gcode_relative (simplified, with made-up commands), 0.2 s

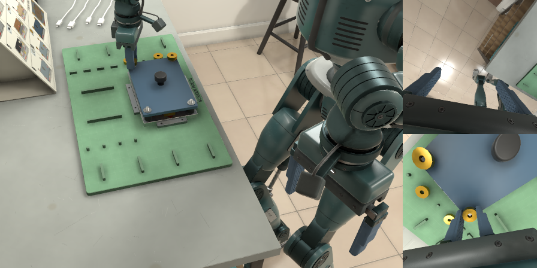R 370 -416 64, 0 0 -100, 66 75 0, 25. L 489 343 319, 0 0 -100, 0 -100 0, 110. Base. Camera 864 553 842, -44 -57 -70, -81 58 3

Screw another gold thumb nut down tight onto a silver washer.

T1 G91 G1 X0.0 Y0.0 Z0.0 A0.0 B0.0 C-24.1 S0.0
